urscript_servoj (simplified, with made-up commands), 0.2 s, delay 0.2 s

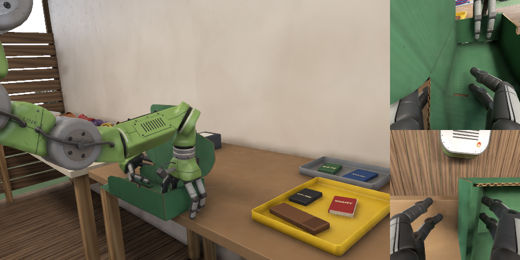R joints -5 -17 63 49 45 -117 -50, 478 -138 28, -1 10 -99, -8 99 10, 92, tips 18 -50 146, 18 58 146, -18 58 146, -18 -33 147. L joints 16 -6 42 43 92 -100 9, 533 98 37, 27 -83 -49, -96 -19 -20, 57, tips 18 36 147, 18 -36 147, -18 -36 147, -18 36 146. Torso joints 750. Base. Camera -13 -784 406, 64 75 -20, 75 -66 -7
right: servoj([-0.0843, -0.3042, 1.1082, 0.8616, 0.7934, -2.0485, -0.8649])
right: rq_move(69)
right: set_thumb([0.018, -0.050, 0.146])
right: set_index([0.018, 0.058, 0.146])
right: set_middle([-0.018, 0.058, 0.146])
right: set_ring([-0.018, -0.033, 0.147])
left: servoj([0.2724, -0.1100, 0.7367, 0.7532, 1.6006, -1.7373, 0.1559])
left: rq_move(141)
left: set_thumb([0.018, 0.036, 0.147])
left: set_index([0.018, -0.036, 0.147])
left: set_middle([-0.018, -0.036, 0.147])
left: set_ring([-0.018, 0.036, 0.146])
set_torso([0.750])
set_base([0.000, 0.000, 0.0000])

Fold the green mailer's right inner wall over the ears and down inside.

right: servoj([-0.1074, -0.2975, 1.1025, 0.8593, 0.7648, -2.0427, -0.8482])
right: set_index([0.018, 0.057, 0.146])
right: set_middle([-0.018, 0.057, 0.146])
right: set_ring([-0.018, -0.026, 0.147])
left: servoj([0.2686, -0.1113, 0.7154, 0.7569, 1.5778, -1.7079, 0.1075])
left: rq_move(149)
left: set_thumb([0.018, 0.037, 0.147])
left: set_index([0.018, -0.032, 0.146])
left: set_ring([-0.018, 0.036, 0.148])
set_torso([0.749])
set_base([0.000, 0.000, 0.0001])
